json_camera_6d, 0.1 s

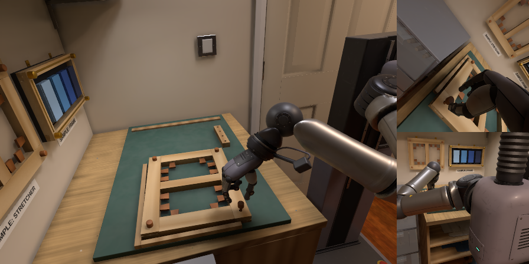R 91 149 499, 7 88 46, -98 13 -11, 17, tips 13 18 105, 13 60 106, 6 36 62, -8 34 56. Base. Camera 449, -8 -88 -46
{"arm": {"position": [0.091, 0.149, 0.499], "rotation": [0.160, 0.449, -0.879, -0.985, 0.135, -0.110], "gripper": 0.017, "thumb": [0.013, 0.018, 0.105], "index": [0.013, 0.060, 0.106], "middle": [0.006, 0.036, 0.062], "ring": [-0.008, 0.034, 0.056]}, "base": [0.000, 0.000, 0.000]}

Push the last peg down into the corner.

{"arm": {"position": [0.077, 0.155, 0.498], "rotation": [0.159, 0.451, -0.878, -0.986, 0.116, -0.119], "gripper": 0.018, "thumb": [0.013, 0.018, 0.105], "index": [0.013, 0.060, 0.106], "middle": [0.006, 0.036, 0.062], "ring": [-0.008, 0.034, 0.056]}, "base": [0.000, 0.000, 0.000]}
